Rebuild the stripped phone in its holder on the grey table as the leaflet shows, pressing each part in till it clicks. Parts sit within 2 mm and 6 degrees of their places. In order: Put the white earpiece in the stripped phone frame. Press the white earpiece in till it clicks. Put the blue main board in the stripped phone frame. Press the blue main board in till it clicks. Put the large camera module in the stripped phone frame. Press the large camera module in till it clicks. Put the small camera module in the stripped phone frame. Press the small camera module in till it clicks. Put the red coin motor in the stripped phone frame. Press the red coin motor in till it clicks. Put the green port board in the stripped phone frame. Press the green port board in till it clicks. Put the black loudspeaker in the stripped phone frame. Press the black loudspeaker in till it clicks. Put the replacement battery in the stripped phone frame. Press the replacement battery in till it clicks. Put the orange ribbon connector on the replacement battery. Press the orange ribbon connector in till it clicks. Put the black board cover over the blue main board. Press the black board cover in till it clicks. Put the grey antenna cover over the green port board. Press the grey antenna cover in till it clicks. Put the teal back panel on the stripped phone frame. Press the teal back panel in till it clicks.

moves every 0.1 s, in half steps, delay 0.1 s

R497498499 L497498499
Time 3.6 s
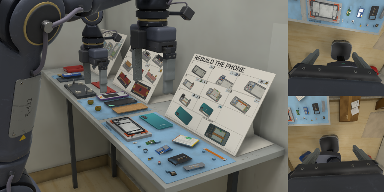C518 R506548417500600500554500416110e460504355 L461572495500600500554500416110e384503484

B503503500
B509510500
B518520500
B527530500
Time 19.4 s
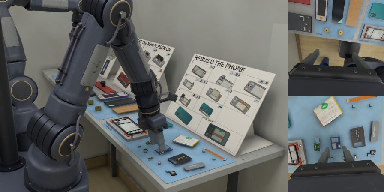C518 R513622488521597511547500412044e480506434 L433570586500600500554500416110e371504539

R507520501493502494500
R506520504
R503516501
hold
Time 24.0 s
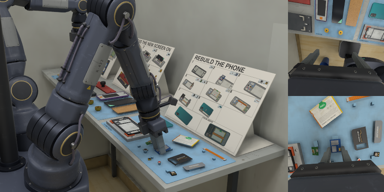C518 R514627489524597508544496410033e482508441 L433570586500600500554500416110e371504539

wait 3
R499486498
R496472502
R485466522499500503500
R471470543499498507500
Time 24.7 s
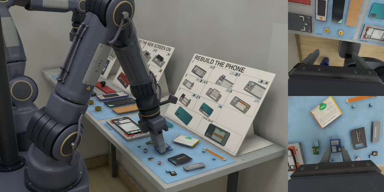C518 R514624489524597508544496410033e481507439 L433570586500600500554500416110e371504539

R457476566498498510500e507506525
R446480578496498511500e509510542
R440486584496498511500
R440488584496498511500
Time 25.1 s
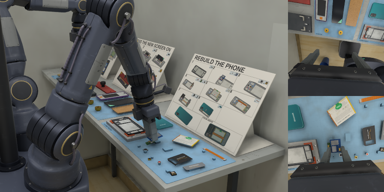C518 R507619502518598506545497411033e481508443 L433570586500600500554500416110e371504539

R443492585498498510500
R442494588498498510500
R440498589498496510500
R441500586498498510500
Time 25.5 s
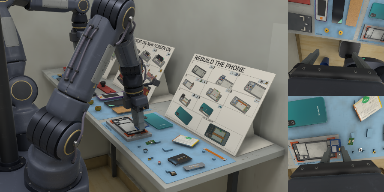C518 R495617520511599503547498412033e481511456 L433570586500600500554500416110e371504539

R442502584498498510500
R442504584498498512500
R452506571498498510500
R466510552499498507500
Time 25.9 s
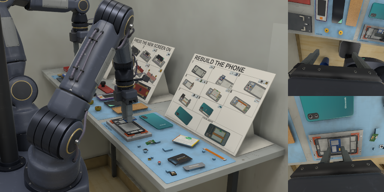C518 R483618538504600501548499413033e480517471 L433570587500600500554500416110e371504539

R480514528500498504500
R492516508
R499510498
hold
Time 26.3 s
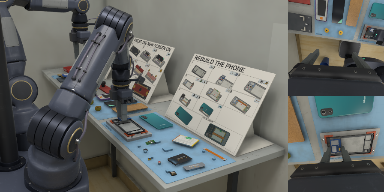C518 R478621546500600500549500413033e479522478 L433570587500600500554500416110e371504539

hold
hold
R503502497
R503506497
R503508497
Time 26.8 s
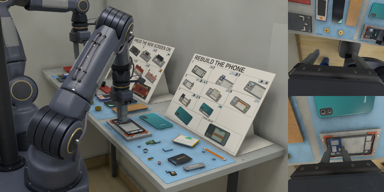C518 R479622545500600500549500413033e480522478 L433570587500600500554500416110e371504539

R501504497500500500510
R501500497500500500504
R499500498
hold
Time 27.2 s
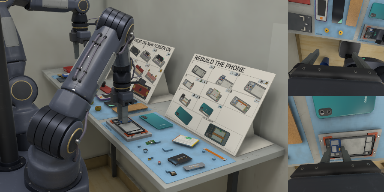C518 R479623545500600500549500413036e480522479 L433570587500600500554500416110e371504539

hold
hold
R499498498
hold
hold
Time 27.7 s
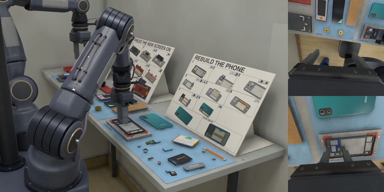C518 R479623545500600500549500413037e480522479 L433570587500600500554500416110e371504539

R499496498
R500492500
R507494506
R513496510
R510500509500502500500
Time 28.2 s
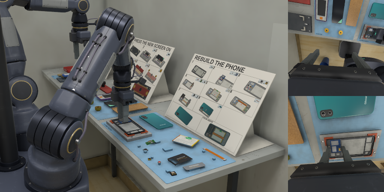C518 R480622546500600500549500413037e480522479 L433570586500600500554500416110e371504539

hold
R499498498
R498498496502500499471
hold
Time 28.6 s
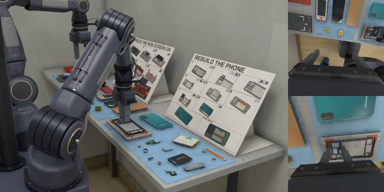C518 R481622547500600500549500413037e480523480 L433570587500600500554500416110e371504539

hold
R501498497
hold
hold
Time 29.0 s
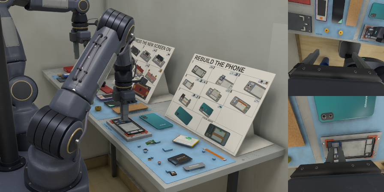C518 R481622547500600500549500413006e480523480 L433570587500600500554500416110e371504539

hold
R499504498
R499510498
R499514498
R498514496
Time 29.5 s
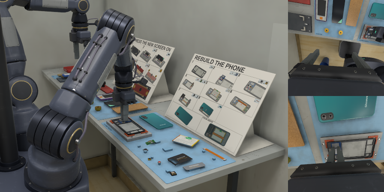C518 R481623547500600500549500413006e480524480 L433570587500600500554500416110e371504539

R499516498
hold
hold
R499494498
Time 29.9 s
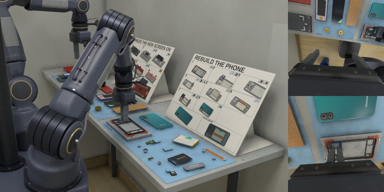C518 R481623547500600500549500413006e480524480 L433570586500600500554500416110e371504539

R501474493500500500518
R510466472500498500500e512480467
R520472446500496500500
R534482418500496500500
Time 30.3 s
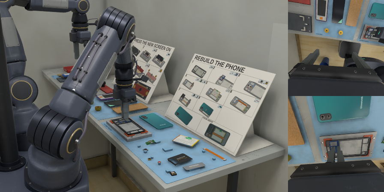C518 R482619544500600500550499413006e481522477 L433570587500600500554500416110e371504539

R541488404500496500500
R544494394500496500500
R544498394500496500500
R544502394500496500500
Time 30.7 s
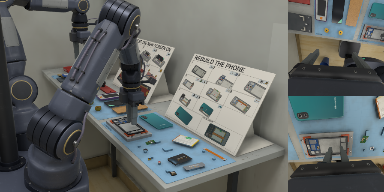C518 R490617525500600500552500415024e485515462 L433570586500600500554500416110e371504539

R544504394500496500500
R544506394500494500500
R542508401
R535510415498496501500
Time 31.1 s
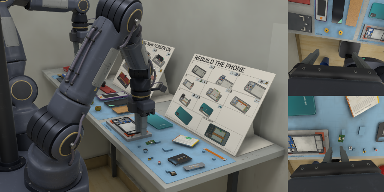C518 R499618504500600501555500417024e486510446 L433570586500600500554500416110e371504539

R525510437
R514514466500498500500
R504518485
hold
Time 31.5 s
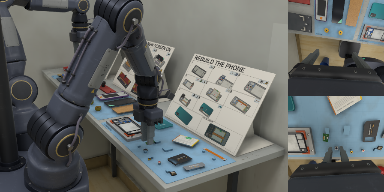C518 R504621493500600500557501418024e486509437 L433570586500600500554500416110e371504539

R497504499
hold
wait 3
R500500500
hold
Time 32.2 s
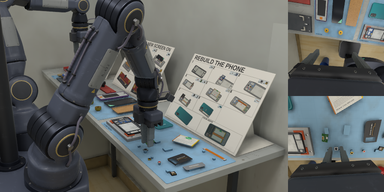C518 R504622493500600500557500417024e487510438 L433570586500600500554500416110e371504539

hold
hold
R499512498
R499524498500502500500
R499524498
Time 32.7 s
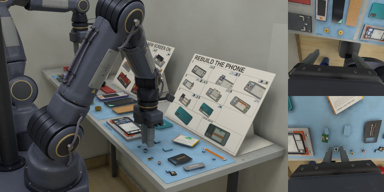C518 R504623493500600500557500418024e487510439 L433570586500600500554500416110e371504539

R497516499
hold
hold
hold
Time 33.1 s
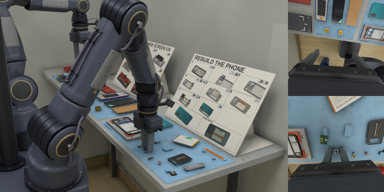C518 R504627493500600500556500417024e489511441 L433570586500600500554500416110e371504539

R502498499500500500486
hold
R499500498
hold
hold
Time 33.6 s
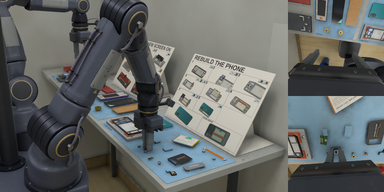C518 R504627493500600500556500417013e489511441 L433570586500600500554500416110e371504539

hold
R499498498499500498496
hold
hold
R499500498
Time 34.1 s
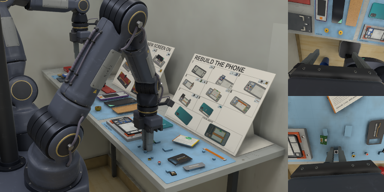C518 R504627493500600500556499417013e489511441 L433570586500600500554500416110e371504539

hold
R499492498
R499478498
R492468512
R478466535500502500500
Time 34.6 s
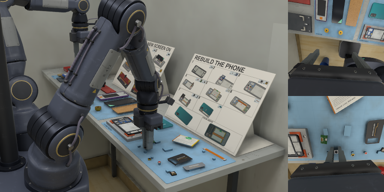C518 R504624493501600500556499417013e488511440 L433570586500600500554500416110e371504539

R461470562501504502500
R450474582500504500500
R443480594500504500500
R439486602502504499500e494516572
